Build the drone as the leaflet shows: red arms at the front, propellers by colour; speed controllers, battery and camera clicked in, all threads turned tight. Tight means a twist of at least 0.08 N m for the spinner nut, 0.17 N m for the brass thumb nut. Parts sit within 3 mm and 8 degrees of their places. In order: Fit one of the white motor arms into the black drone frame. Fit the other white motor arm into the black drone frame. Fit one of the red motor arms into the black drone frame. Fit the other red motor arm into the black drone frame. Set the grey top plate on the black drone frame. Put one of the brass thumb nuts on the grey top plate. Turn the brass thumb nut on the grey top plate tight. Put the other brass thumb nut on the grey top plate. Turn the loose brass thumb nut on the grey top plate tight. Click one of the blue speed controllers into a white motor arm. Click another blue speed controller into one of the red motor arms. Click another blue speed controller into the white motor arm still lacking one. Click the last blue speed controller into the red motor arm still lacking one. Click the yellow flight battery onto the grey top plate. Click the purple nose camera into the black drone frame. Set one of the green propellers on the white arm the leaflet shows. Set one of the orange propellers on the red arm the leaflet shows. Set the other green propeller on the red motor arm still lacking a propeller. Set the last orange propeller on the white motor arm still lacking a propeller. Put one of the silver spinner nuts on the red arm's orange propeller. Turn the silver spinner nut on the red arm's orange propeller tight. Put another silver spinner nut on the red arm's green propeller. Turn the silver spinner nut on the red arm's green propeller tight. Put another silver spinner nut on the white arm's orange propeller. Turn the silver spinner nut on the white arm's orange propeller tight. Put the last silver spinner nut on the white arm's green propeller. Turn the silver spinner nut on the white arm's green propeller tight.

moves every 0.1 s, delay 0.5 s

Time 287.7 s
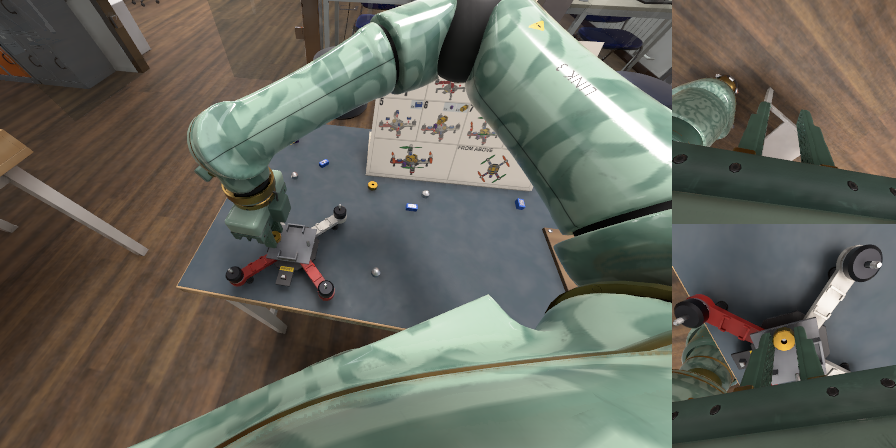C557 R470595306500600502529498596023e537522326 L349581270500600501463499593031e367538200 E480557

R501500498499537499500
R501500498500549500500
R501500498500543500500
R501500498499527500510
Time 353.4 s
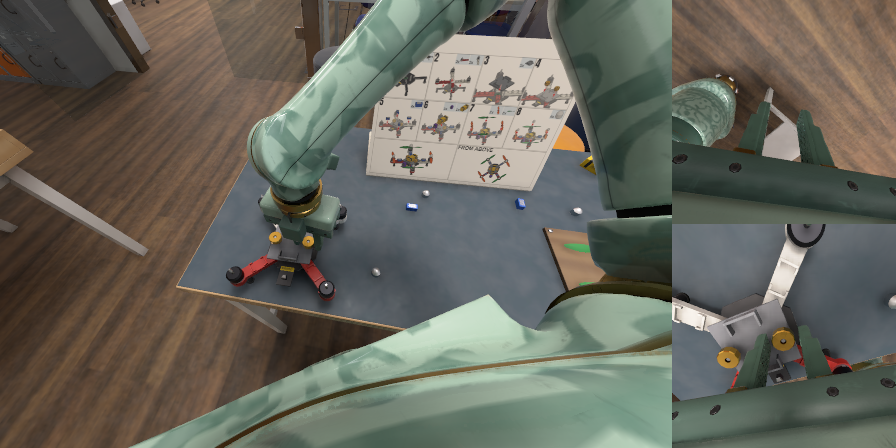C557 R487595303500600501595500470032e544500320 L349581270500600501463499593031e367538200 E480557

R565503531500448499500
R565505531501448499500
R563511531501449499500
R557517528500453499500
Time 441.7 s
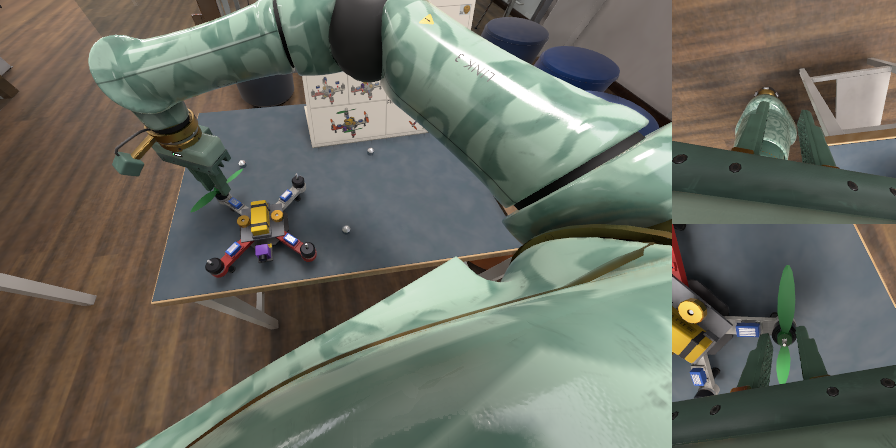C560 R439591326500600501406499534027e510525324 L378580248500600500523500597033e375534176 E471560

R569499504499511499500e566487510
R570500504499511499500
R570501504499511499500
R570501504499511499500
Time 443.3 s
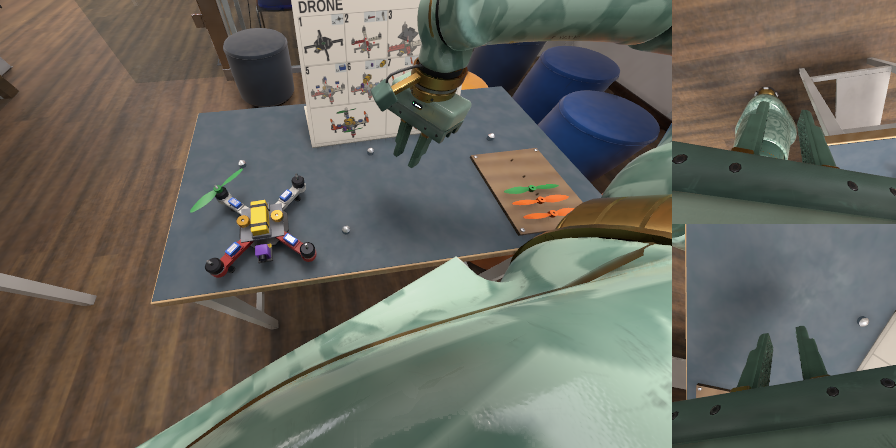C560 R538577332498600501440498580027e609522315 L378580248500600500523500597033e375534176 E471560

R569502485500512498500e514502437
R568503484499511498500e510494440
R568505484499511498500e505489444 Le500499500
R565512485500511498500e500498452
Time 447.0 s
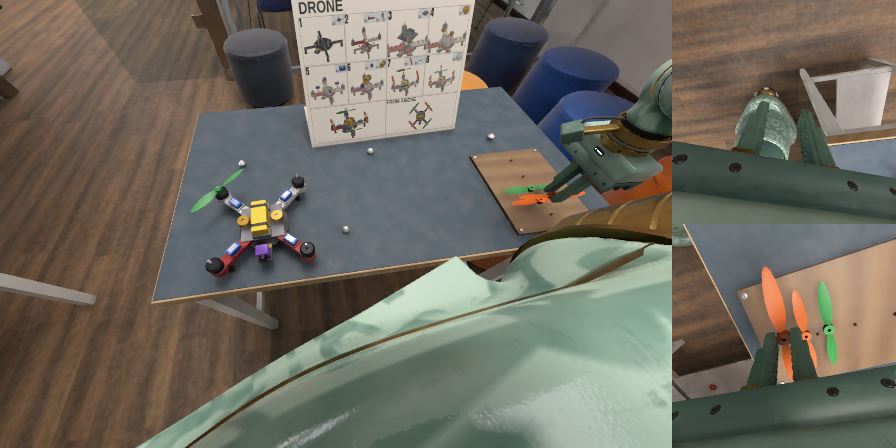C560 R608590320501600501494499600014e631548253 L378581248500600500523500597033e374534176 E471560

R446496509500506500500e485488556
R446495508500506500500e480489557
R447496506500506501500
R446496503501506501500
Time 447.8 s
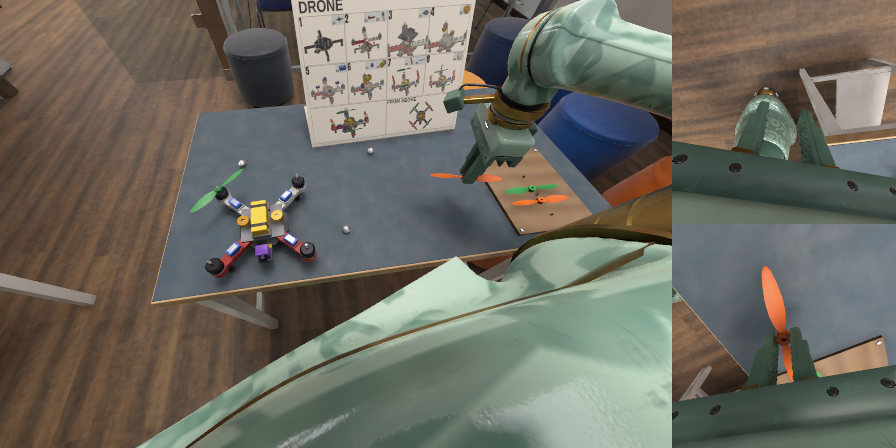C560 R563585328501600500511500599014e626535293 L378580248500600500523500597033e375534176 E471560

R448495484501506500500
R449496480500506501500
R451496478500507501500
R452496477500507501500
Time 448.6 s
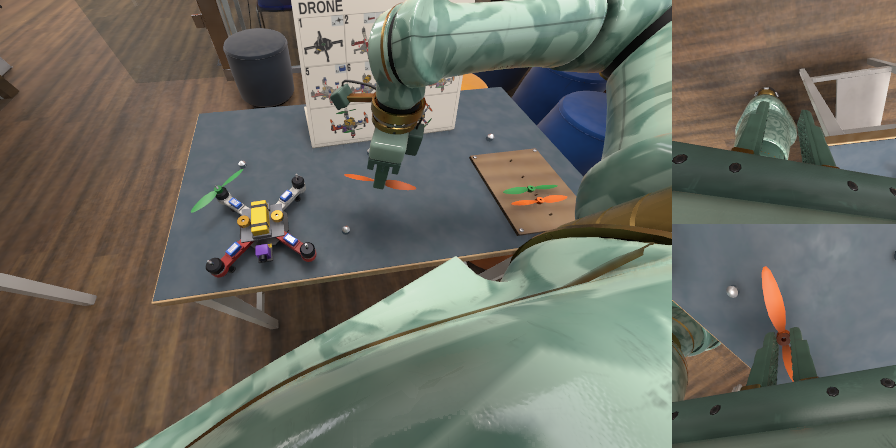C560 R519582322501600501529499596014e590527330 L378581248500600500523500597033e375534176 E471560

R451496476500506501500
R451496477500506501500
R451496477500506501500
R451497476500506501500e449496485
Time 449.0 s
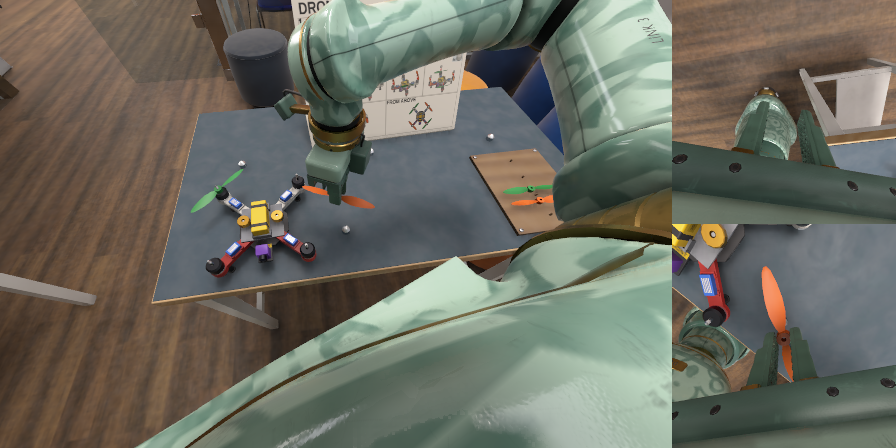C560 R498581312501600501537499593014e565522337 L378581248500600500523500597033e375534176 E471560

R451498476501506501500e449499481
R451501477501506501500
R453505478500506501500
R463512483500505502500
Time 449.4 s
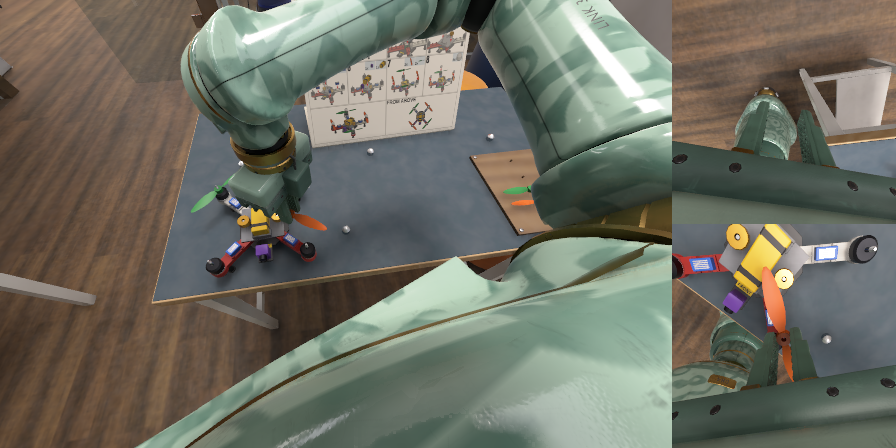C560 R478580301501600501545498589014e540517336 L378581248500600500523500597033e375534176 E471560

R474517489501503502500
R487513495
hold
hold
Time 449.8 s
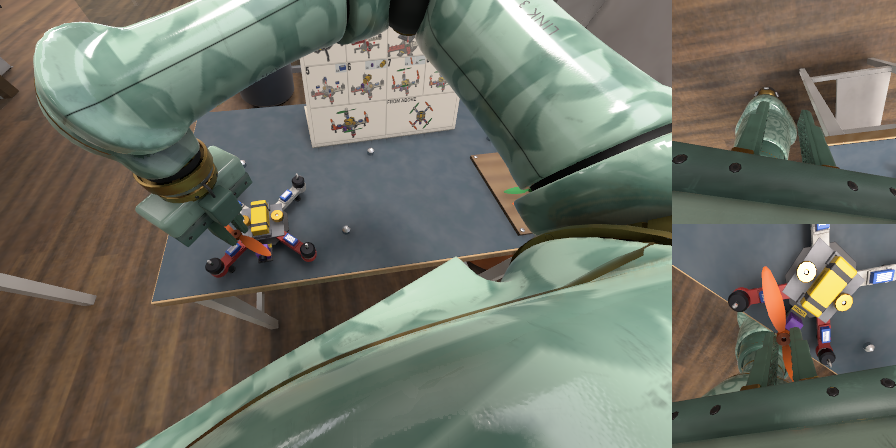C560 R458579291502600501553498585014e518515327 L378580248500600500523500597033e375534176 E471560

hold
hold
hold
R500501500
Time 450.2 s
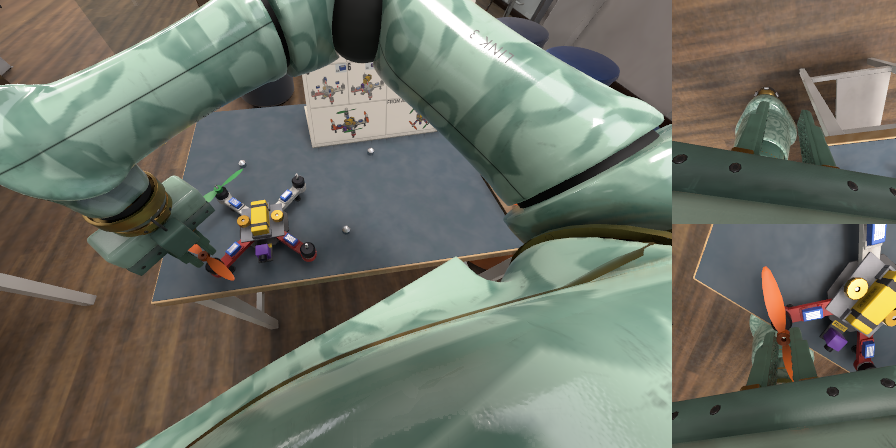C560 R446585285501600502557498582014e507519321 L378580248500600500523500597033e375534176 E471560

R499503499
R499504498
R500505498
R501505499
R501505500
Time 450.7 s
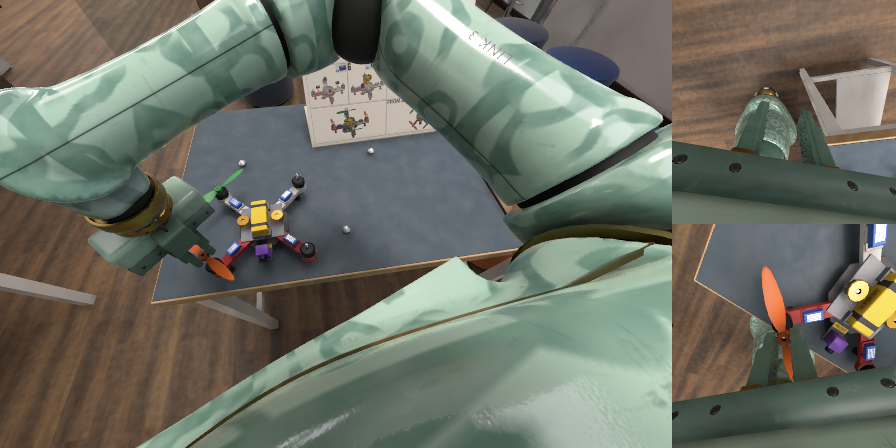C560 R446585286500600502557498582014e507519321 L378580248500600500523500597033e375534176 E471560

R500505500
R500505500
R500506500
R500506500
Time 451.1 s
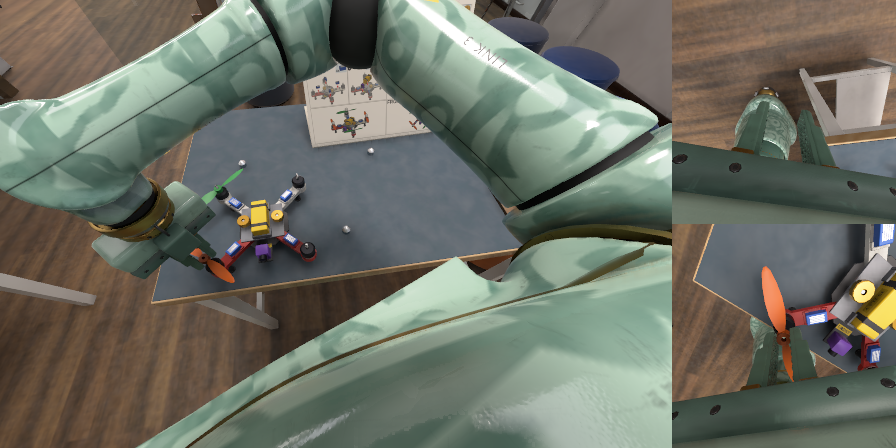C560 R446587285500600502557498582014e507520321 L378580248500600500523500597033e375534176 E471560

R500505500
R500505500
R500505500
R500505500
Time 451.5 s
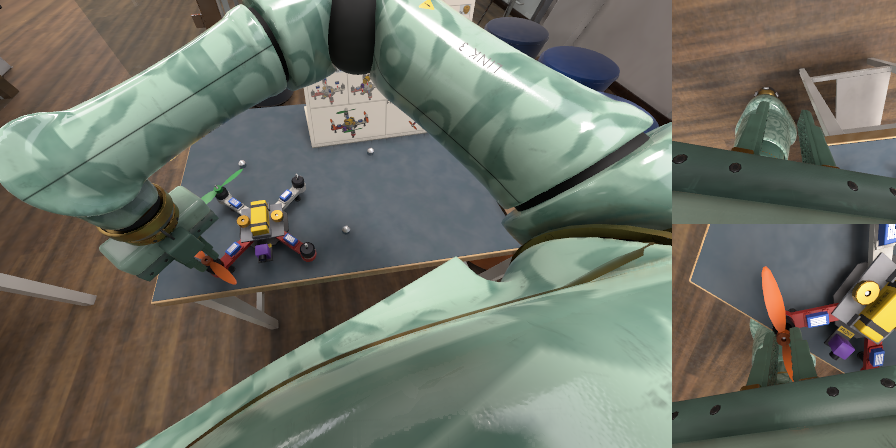C560 R446589285500600502557498582014e506521321 L378580248500600500523500597033e375534176 E471560

R500505500
R500507500
R500500500
hold
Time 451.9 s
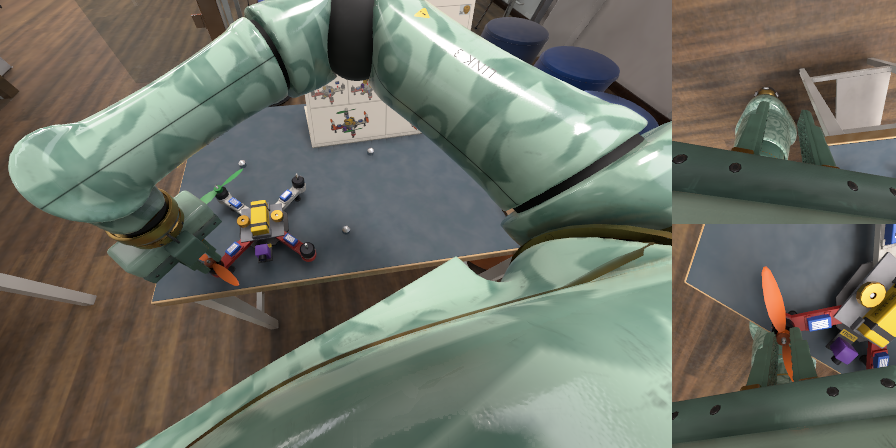C560 R446592285500600502557498582014e506523321 L378580248500600500523500597033e375534176 E471560

hold
hold
hold
hold
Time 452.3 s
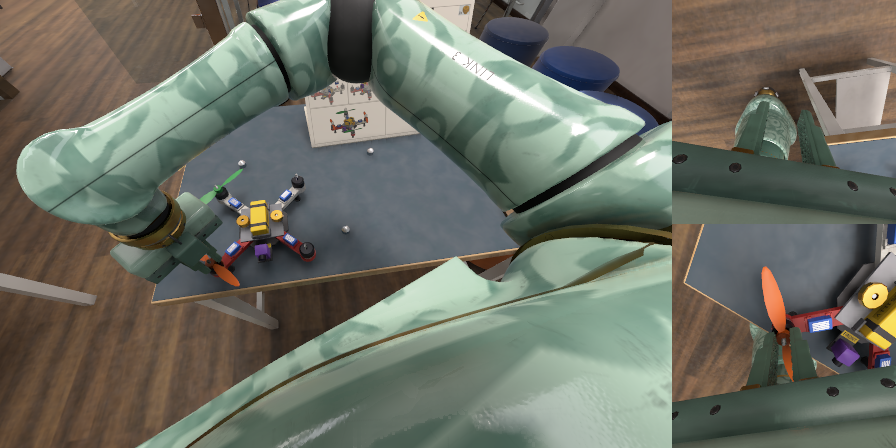C560 R445592286500600502557499582014e506524322 L378580248500600500523500597033e374534176 E471560

R500500500500500500512
hold
R501498500
R504484501
R509469504499499499500
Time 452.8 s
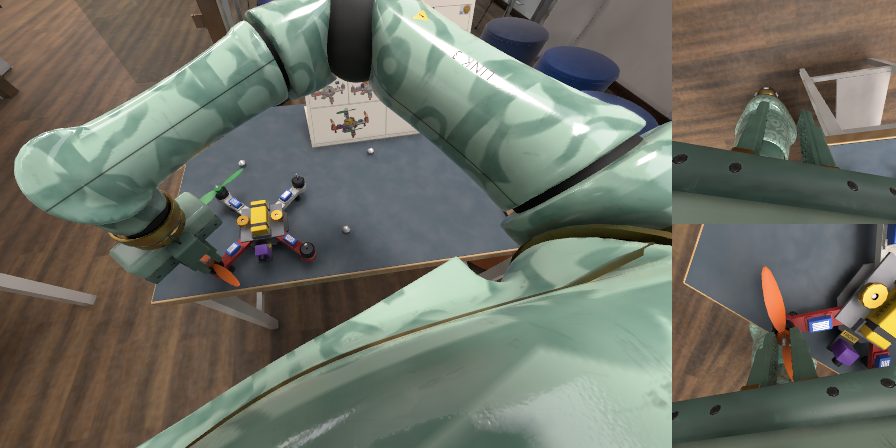C560 R445592285500600502557498582014e506524321 L378580248500600500523500597033e375534176 E471560

R525465513499497499500
R545470522499496498500
R558480529498495498500
R563490532498495497500e562498526
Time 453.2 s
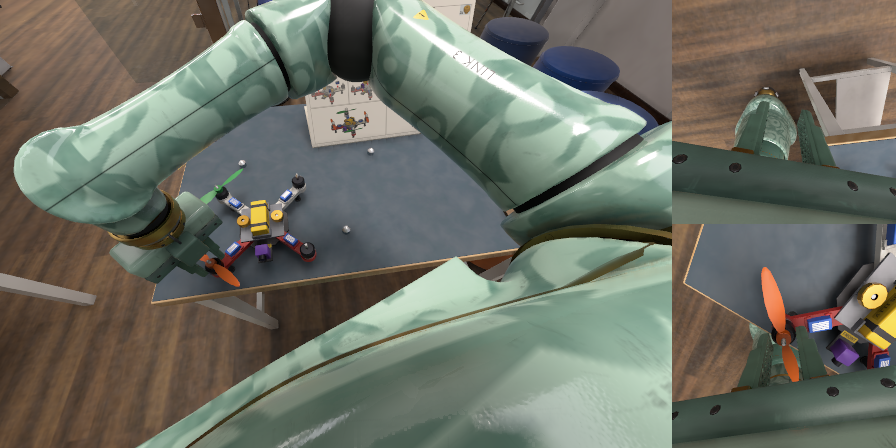C560 R446591285500600502557498582026e506523321 L378580248500600500523500597033e375534176 E471560

R565498533499495496500e564505522
R565500532499495496500
R565501532499495497500
R565501533499495497500
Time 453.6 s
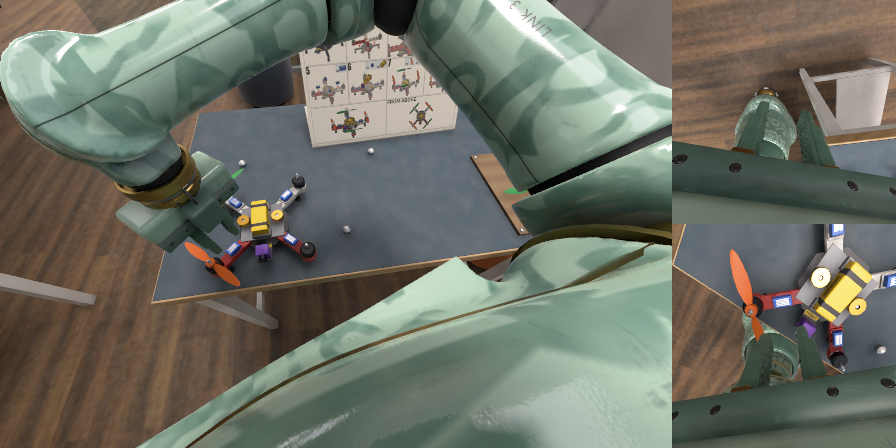C560 R459578292501600500554499584026e517514326 L378580248500600500523500597033e375534176 E471560

R566502533499495496500
R566501532499495496500
R565501530499495496500
R566501528499495496500
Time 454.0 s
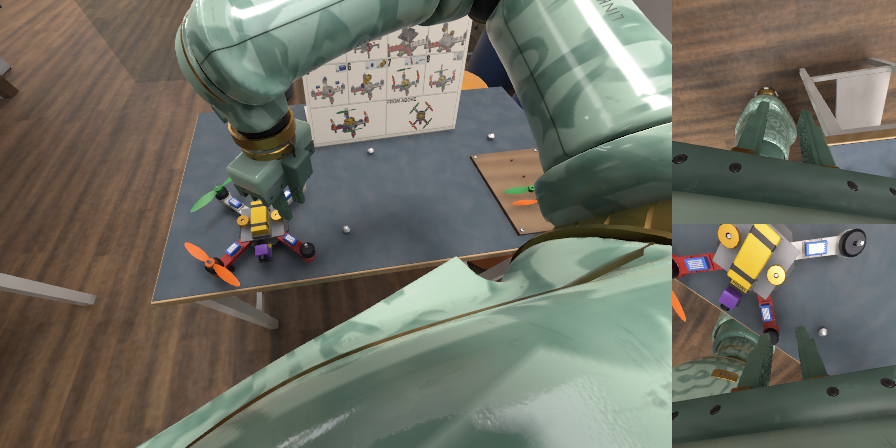C560 R485577305505600498547499588026e545515336 L378580248501600500523500597033e375534176 E471560

R568501525499495496500
R570501521499494496500
R572501517499494496500
R572501514499495496500
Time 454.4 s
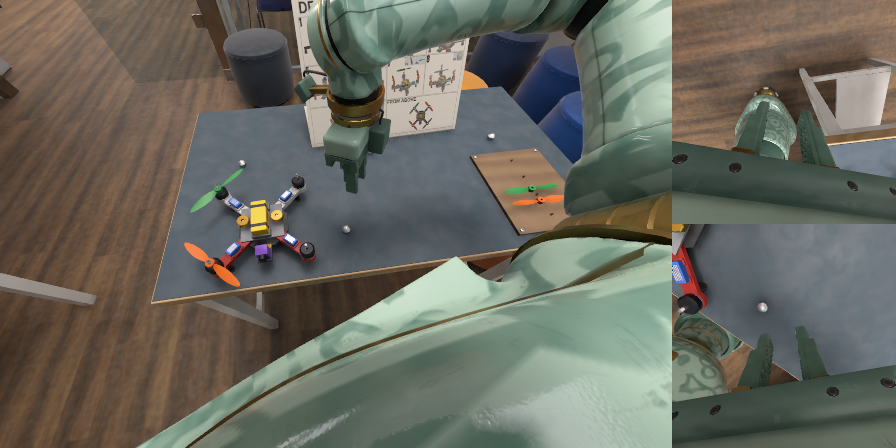C560 R513577319508600497541499591026e575519334 L378580248500600500523500597033e375534176 E471560

R572502510500495496500
R573501507500495496500
R573501506500495496500
R573502505499495497500e525514450
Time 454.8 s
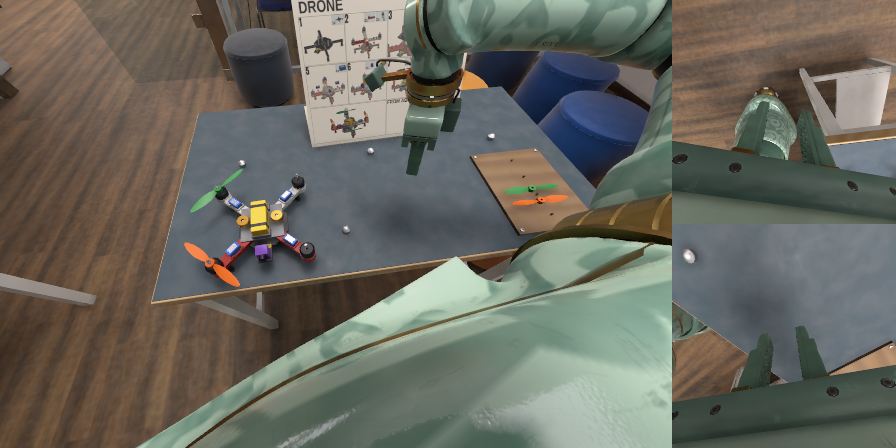C560 R541578329513599496533500594026e603525322 L378580248500600500523500597033e375534176 E471560

R573504505499495496500e519505451 Le500500500
R572506505500495496500e513500457
R569515505500495496500
R562526505500495496500
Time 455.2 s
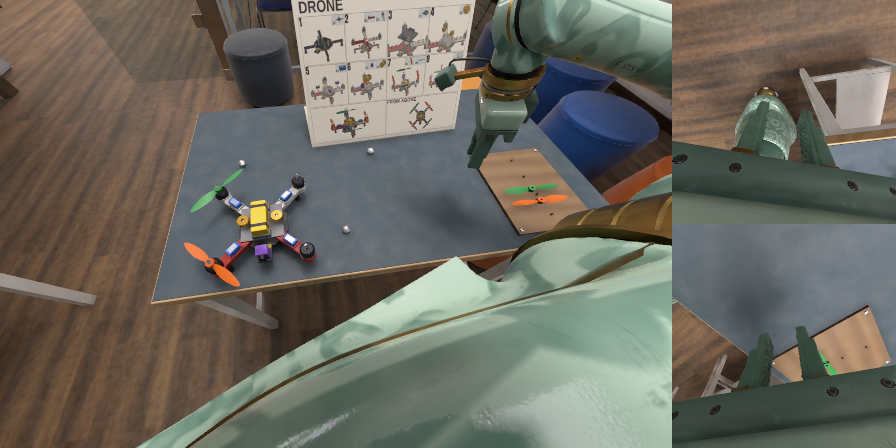C560 R571578333516599496526500596026e622534301 L378580248500600500523500597033e374534176 E471560

R543532503500496497500
R523533501500497497500e499519489
R509521500e498514496
R502508500e499506499
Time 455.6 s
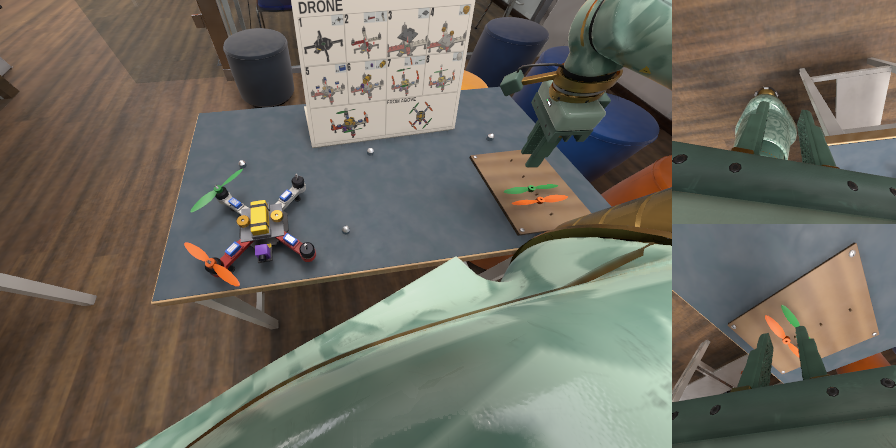C560 R601580335520598496519500598026e630538280 L378580248500600500523500597033e375534176 E471560

hold
hold
R502506500501499506500
R503512500501497511500
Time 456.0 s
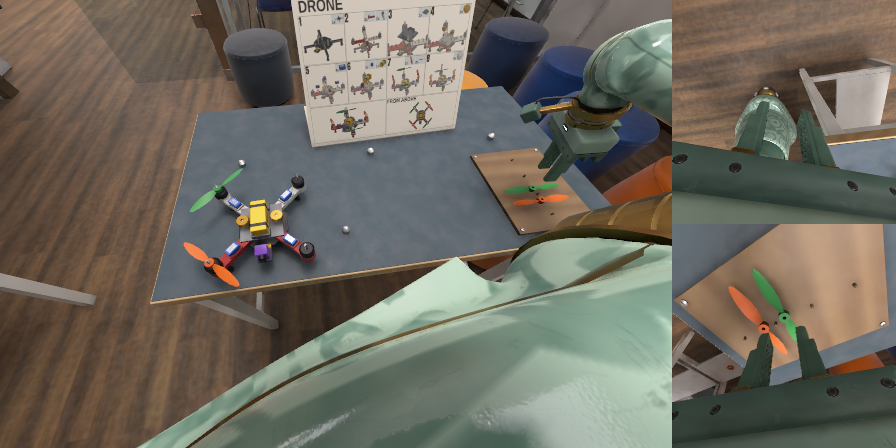C560 R616593335524597496514500599026e631544271 L378580248500600500523500597033e375534176 E471560

R502515500502496514500
R500515500502496514500
R499515500502497511500
R499514500501498507500e496516495
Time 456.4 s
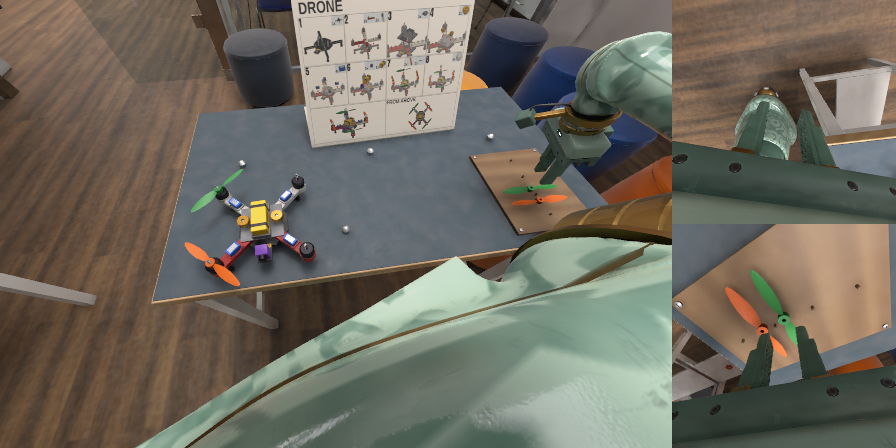C560 R616595336523597497514500599026e631547271 L378581248500600500523500597033e374534176 E471560

R499511500
R500508500500500501500
hold
R500501499
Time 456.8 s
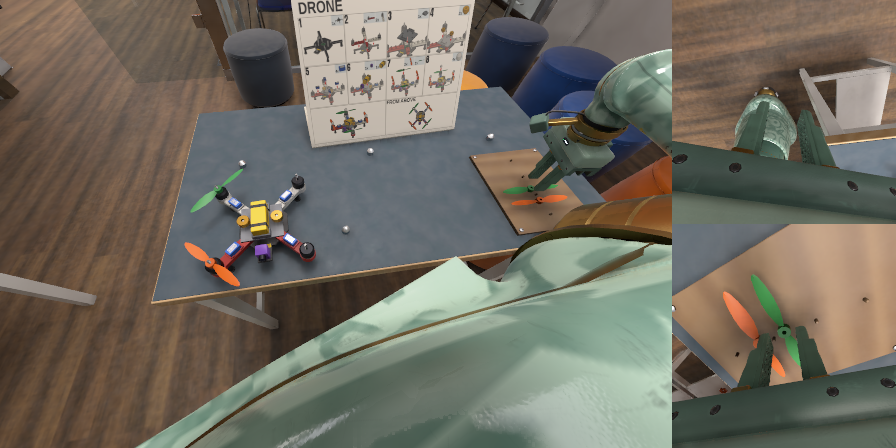C560 R616601336504600500509500600026e630554266 L378581248500600500523500597033e374534176 E471560

hold
R500500500500500500480
hold
hold
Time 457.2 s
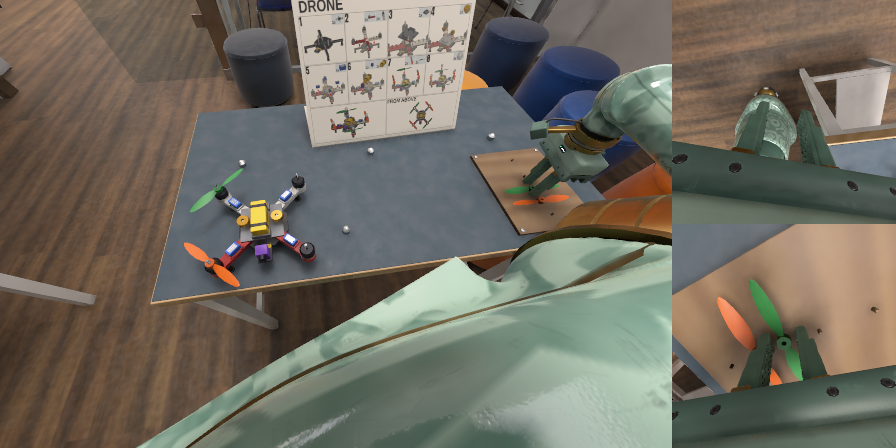C560 R616605336500600500507500600026e629558264 L378580248500600500523500597033e375534176 E471560

hold
R498491499
R495475499500499500500
R485465499500496500500e505481505
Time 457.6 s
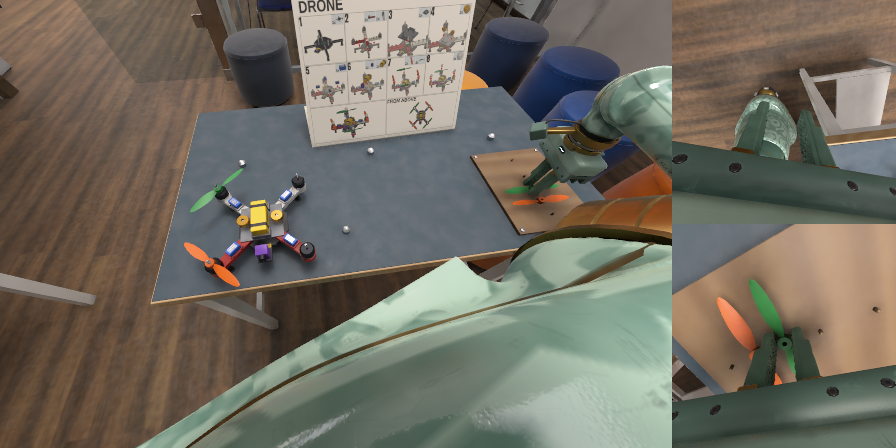C560 R616605336500600500507500600014e629558264 L378580248500600500523500597033e375534176 E471560

R470466498500493500500e504481510
R457474497500491500500e503483513
R450482496499490500500e501484520
R448488496499490500500e500486523
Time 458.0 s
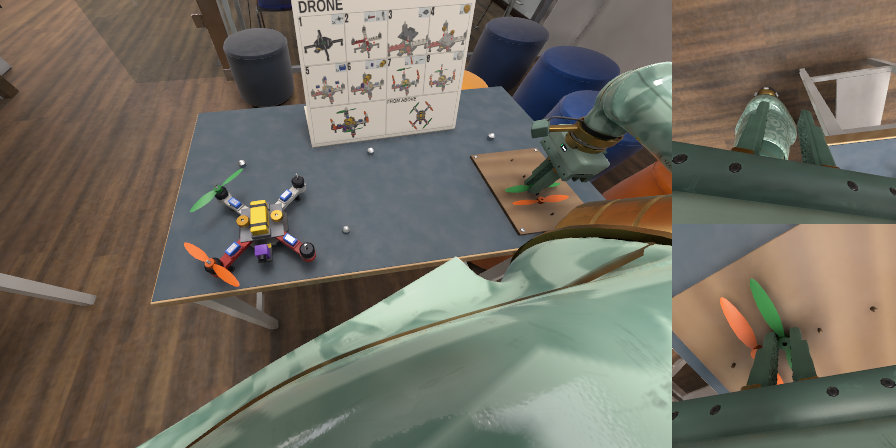C560 R616603335499600500507500600014e629557264 L378580248500600500523500597033e374534176 E471560

R446493495500490501500e496489528
R445495495500490501500e495488531
R445496496500490501500e492487536
R445496496500490501500
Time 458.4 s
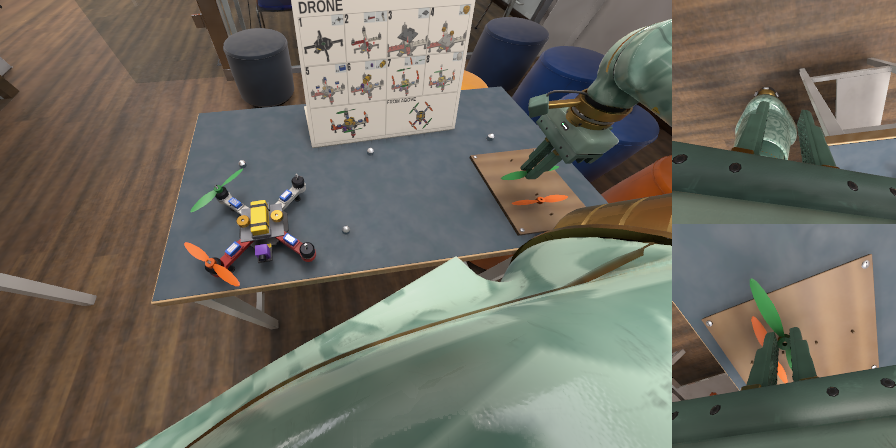C560 R602590335500600501497499600014e631550268 L378580248500600500523500597033e374535176 E471560

R446496496500490501500
R446496495499490501500
R445496494499491501500
R445495492500491501500
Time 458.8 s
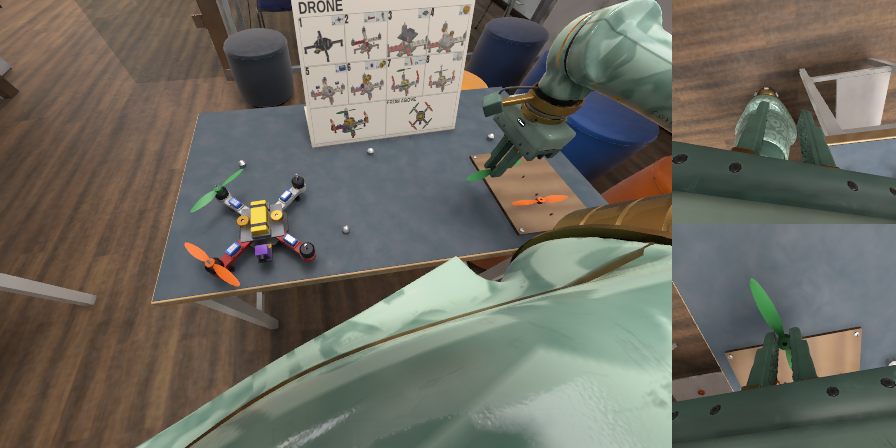C560 R579587333500600501482499598014e630544280 L378580248500600500523500597033e374535176 E471560

R446495489500490501500
R447494485500490501500
R448494481500490501500
R450494477500490501500e452477535
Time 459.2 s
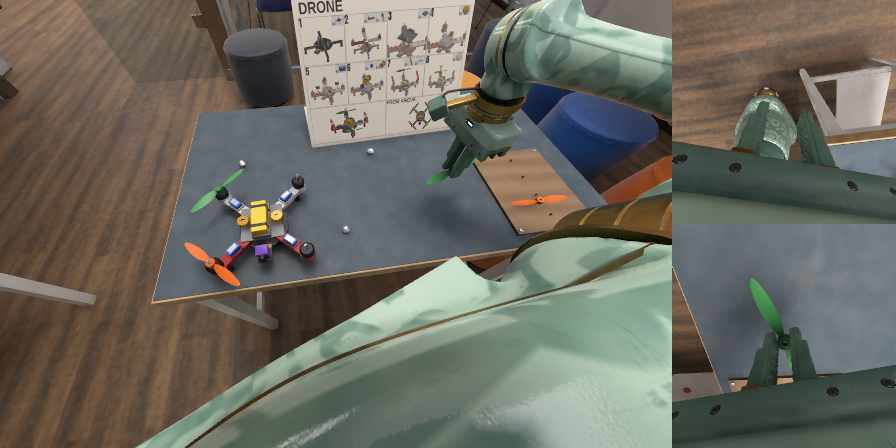C560 R557585332500600501468500595014e623536298 L378581248500600500523500597033e374535176 E471560

R452494474500490501500
R454494471500490501500
R456494468500490501500
R457495466500491501500
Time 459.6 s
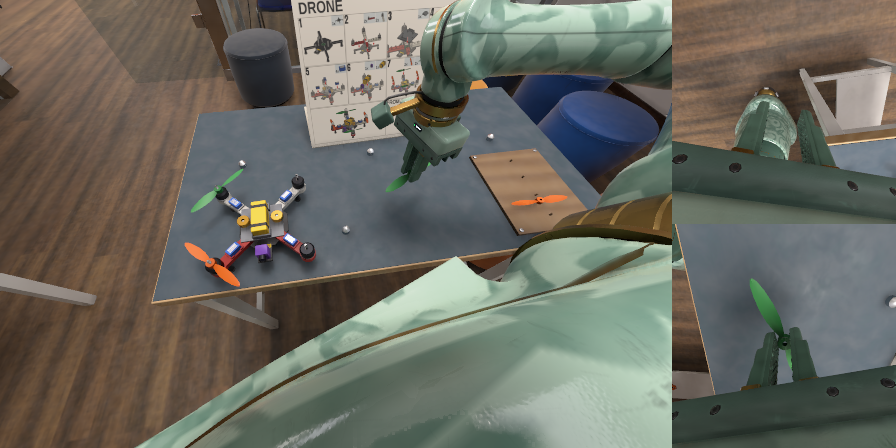C560 R534583327500600501456499590014e608528317 L378581248500600500523500597033e374534176 E471560

R457495465500491501500
R458497464499490500500
R458500464499490500500
R463507469500492501500
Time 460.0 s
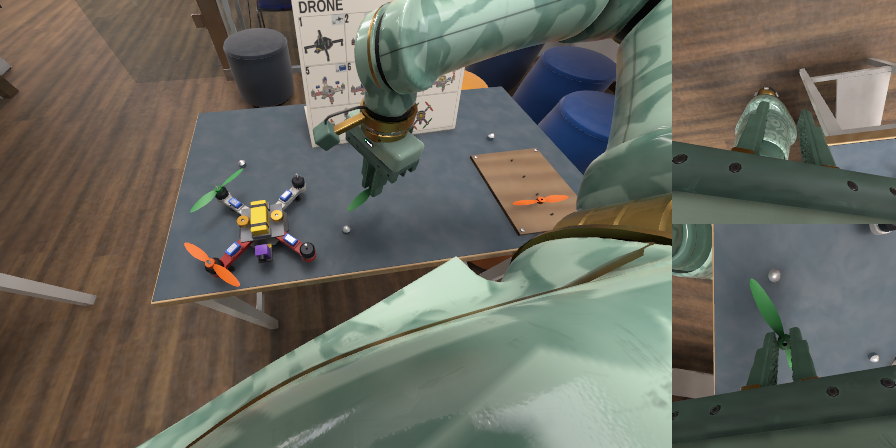C560 R514580315500600502443499582014e587518330 L378580248500600500523500597033e375534176 E471560

R471514476500494502500
R483514486
R493508494
hold
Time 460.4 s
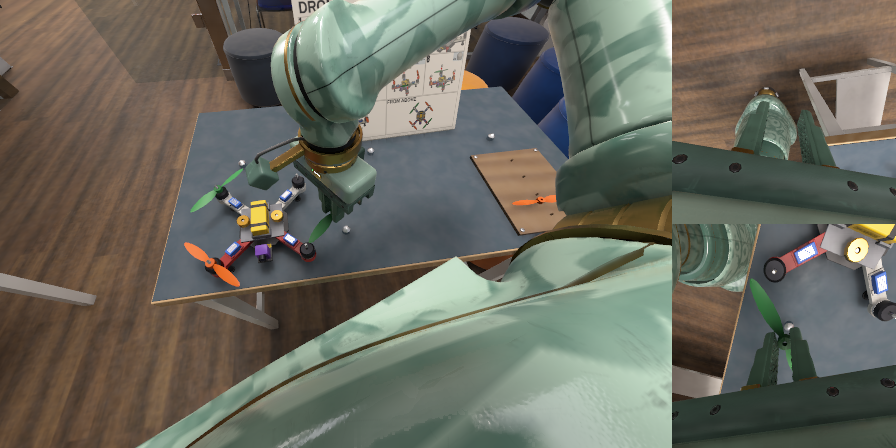C560 R497579301501600502432499573014e561512335 L378580248500600500523500597033e375534176 E471560

R500500500500499500500
hold
hold
R500501500500501500500
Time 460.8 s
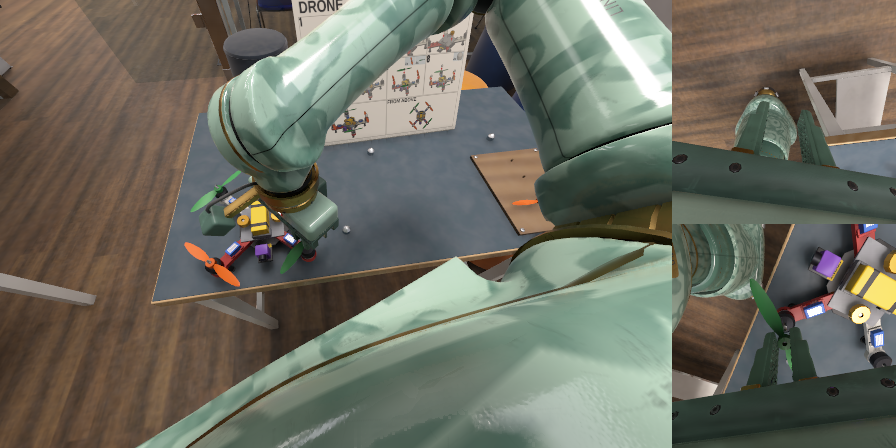C560 R486584292500600502427499568014e542513335 L378580248500600500523500597033e375534176 E471560

R499503500500503500500
R499505500500505500500
R499505499500506500500
R500505499499504500500
R501505500499503500500
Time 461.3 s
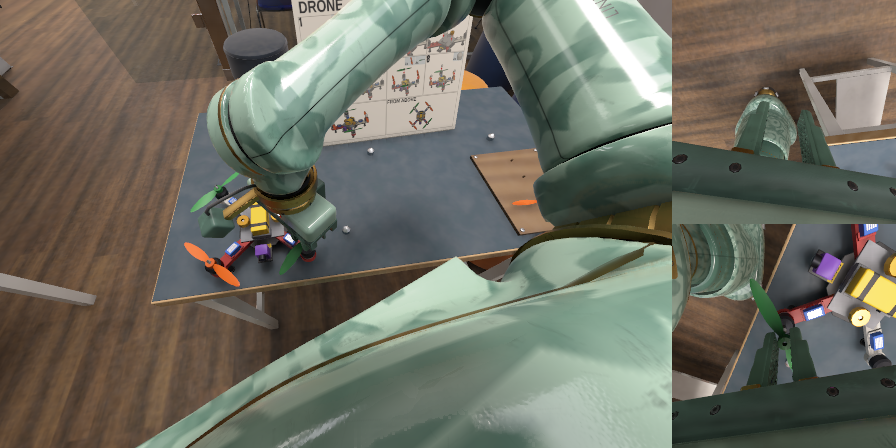C560 R486584292500600502426499568014e542513335 L378580248500600500523500597033e375534176 E471560

R501505500
R500504500
R500504499
R500505500
